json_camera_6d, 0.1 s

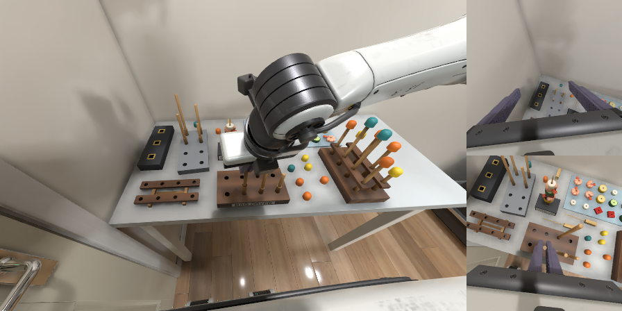R 32 30 395, -9 32 94, 98 -16 15, 9. L -216 -340 281, -30 20 93, 85 -38 36, 128. Camera 460, 0 -68 -74
{"right": {"position": [0.032, 0.030, 0.395], "rotation": [-0.194, -0.933, 0.302, 0.977, -0.156, 0.146], "gripper": 0.009}, "left": {"position": [-0.216, -0.340, 0.281], "rotation": [-0.428, -0.902, 0.050, 0.851, -0.385, 0.357], "gripper": 0.128}}

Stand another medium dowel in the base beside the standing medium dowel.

{"right": {"position": [0.032, 0.032, 0.395], "rotation": [-0.194, -0.933, 0.302, 0.977, -0.156, 0.146], "gripper": 0.000}, "left": {"position": [-0.216, -0.340, 0.281], "rotation": [-0.429, -0.902, 0.050, 0.851, -0.385, 0.357], "gripper": 0.128}}
